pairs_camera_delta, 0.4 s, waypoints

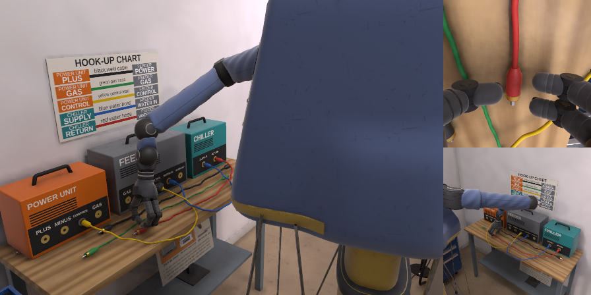R -295 291 1322, -7 99 8, 73 11 -68, 29, tips 0 -27 159, 15 25 160, -15 25 160. Base. Camera 719, -1 -95 -31

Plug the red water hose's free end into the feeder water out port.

position x=+0 y=+29 z=+10 grip=-1 thumb thumb_x=+0 thumb_y=+0 thumb_z=+1 index index_x=+0 index_y=+0 index_z=+0 middle middle_x=+0 middle_y=+0 middle_z=+0 | base forward=+0 left=+0 turn_left=+0.0
